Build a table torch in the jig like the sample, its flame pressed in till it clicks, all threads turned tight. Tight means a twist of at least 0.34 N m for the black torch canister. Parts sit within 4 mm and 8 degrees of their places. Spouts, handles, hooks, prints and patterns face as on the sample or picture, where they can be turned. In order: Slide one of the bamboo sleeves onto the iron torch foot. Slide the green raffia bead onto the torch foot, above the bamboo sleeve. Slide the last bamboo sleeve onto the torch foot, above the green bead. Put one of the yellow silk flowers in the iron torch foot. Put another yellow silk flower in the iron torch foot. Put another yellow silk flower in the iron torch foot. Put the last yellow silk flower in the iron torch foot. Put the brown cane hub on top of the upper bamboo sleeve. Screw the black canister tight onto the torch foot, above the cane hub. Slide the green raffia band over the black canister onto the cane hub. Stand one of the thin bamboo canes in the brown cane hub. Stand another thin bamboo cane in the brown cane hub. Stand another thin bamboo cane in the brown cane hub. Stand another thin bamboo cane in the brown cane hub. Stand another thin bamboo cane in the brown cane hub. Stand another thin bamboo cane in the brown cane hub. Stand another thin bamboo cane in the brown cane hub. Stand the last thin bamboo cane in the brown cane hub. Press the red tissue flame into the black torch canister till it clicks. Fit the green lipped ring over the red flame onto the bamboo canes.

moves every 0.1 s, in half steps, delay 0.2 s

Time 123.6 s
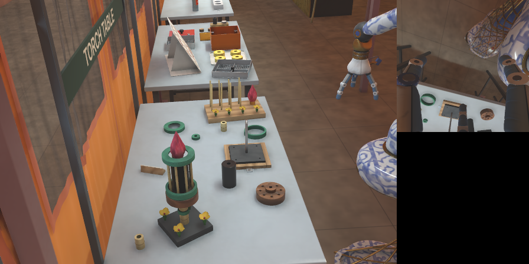C529 R651687656500600499484499401142t500418647i571541647m429541647e690589593

hold
B501503501
B504510503
B507519506
B511529510
B514539513
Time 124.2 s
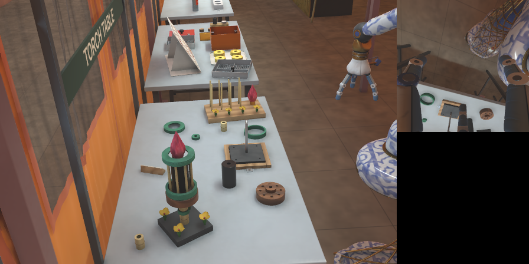C529 R649687653500600499484499401142t500418647i571541647m429541647e690589592

B518547515
B520554517
B521559519
B522563520
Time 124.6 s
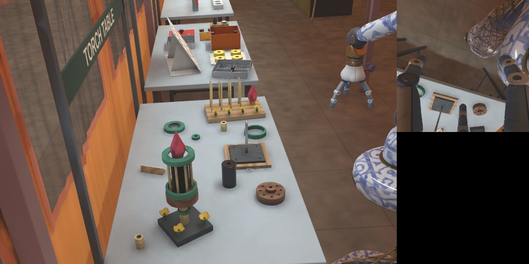C529 R638687635500600499488499401142t500418647i571541647m429541647e681589577

B524565521
B524566521
B524565521
B522562520
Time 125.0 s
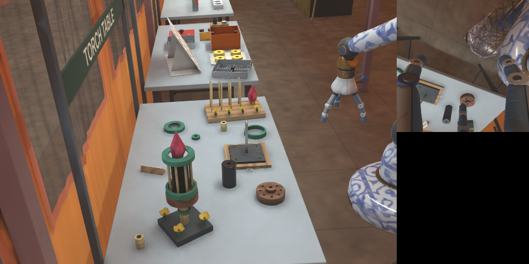C529 R621687607500600499494499400142t500418647i571541647m429541647e669589553

B521558519
B519553517
B517546514
B514538512
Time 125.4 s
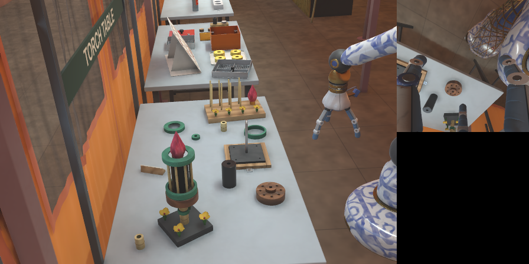C529 R607687579500600499500499400142t500418647i571541647m429541647e657589527

B511528509
B507519506
B503509503
hold
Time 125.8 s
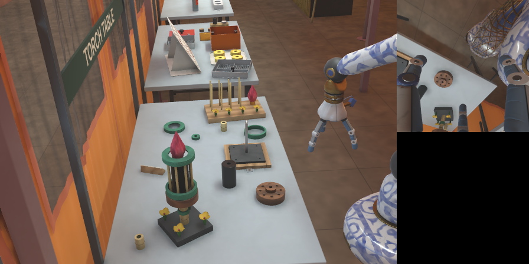C529 R599687562500600499503499400142t500418647i571541647m429541647e651589510

hold
hold
hold
hold
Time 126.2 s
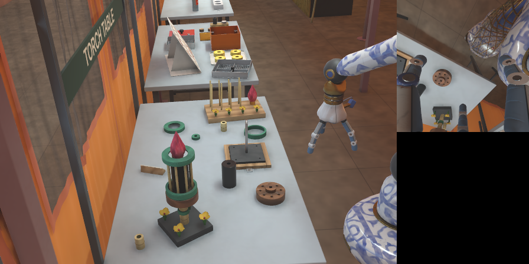C529 R599687561500600499504499400142t500418647i571541647m429541647e650589508

hold
R492498495502504501500t500504500i496498500m504498500
R480498490501508503500t500510500i492495500m508495500
R461496480501516506500t500512500i490494500m510494500
R442496471502524508500t500510500i491495500m509495500
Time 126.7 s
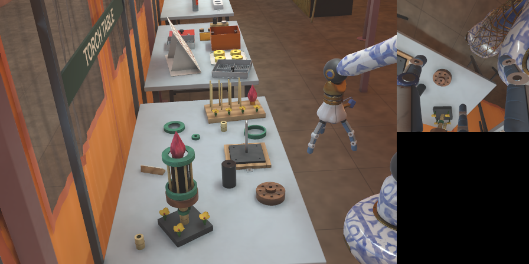C529 R598686561500600500502500400142t500419647i570540647m430540647e650589507

R427494462503530511500t500507500i491495500m509495500
R418492454503534514500t500505500i491495500m509495500
R415492447503536514500t500505500i491495500m509495500
R418492442500536514500t500506500i491495500m509495500
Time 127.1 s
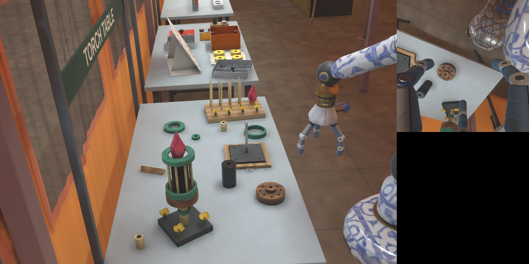C529 R587686555495600501486501401117t500433647i558533647m442533647e649589507

R420492436499536516500t500507500i491495500m509495500
R420492431499536516500t500508500i491495500m509495500
R423492424498536518500t500508500i496498500m504498500
R425494420497536517500t500508500i497498500m503498500
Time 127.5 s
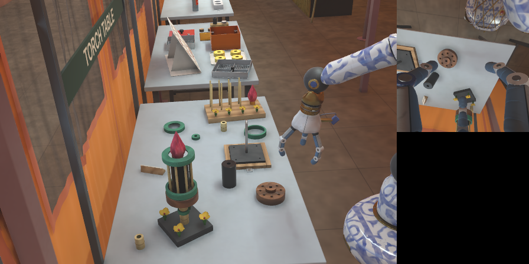C529 R570684543486599506461500408096t500440647i547527647m453527647e646589506

R428492415497536517500t500503500i500500499m500500499
R428492411496536518500t500504500i488493498m512493498
R433492407494534517500t500501500i499499500m501499500
R435492408494532517500t500505499i495497499m505497499
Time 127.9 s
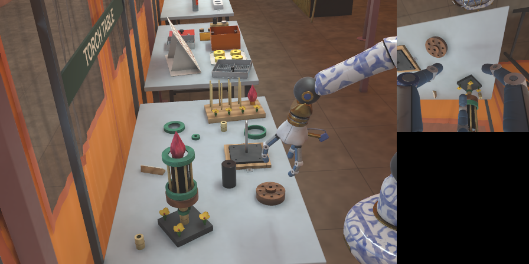C529 R554683526478597510438494422082t500449647i542524647m458524647e641589505

R434494405494532517500t500503500i504502501m496503501
R434494405493532519500
R436492406491534518500
R435492408491534518500i502501500
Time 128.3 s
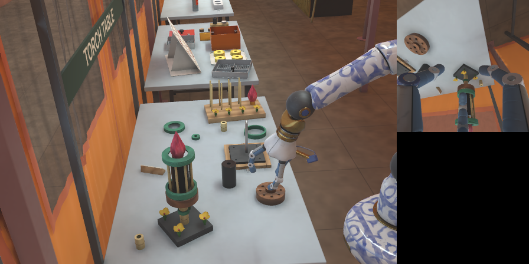C529 R540681507470594513422484439072t500453647i537521646m463521646e634589502

R431492410490532520500m499500500
R428492415490532520500
R423492426487532520500
R418494442487532520500
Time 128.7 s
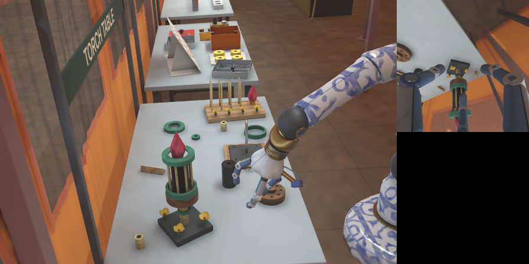C529 R526680487462591516413471461077t500453647i540523647m460524647e623590498

R411492466487532520500
R401492485487532520500
R395492510487530520500
R394494531487528520500
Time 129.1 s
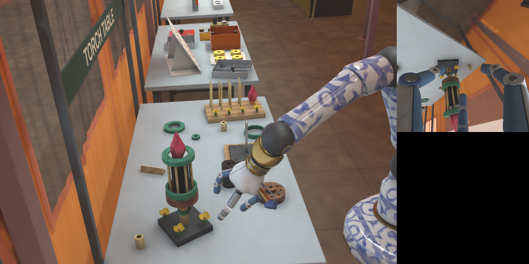C529 R509678475455587519411457485077t500453647i541523647m460523647e609595491

R398494547490524520500
R402494559491522518500
R406494568490520515500
R409494575490518515500
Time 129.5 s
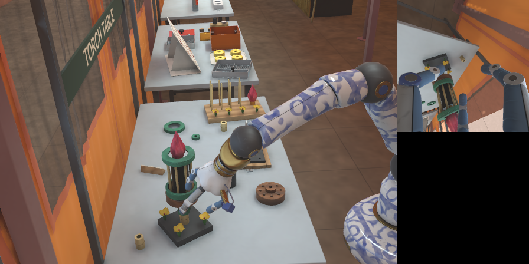C529 R488677478448583522416446507077t500453647i541523647m460523647e595603488

R413500575492516514500
R421512574493514512500
R440544559494510510500
R460576541497506508500
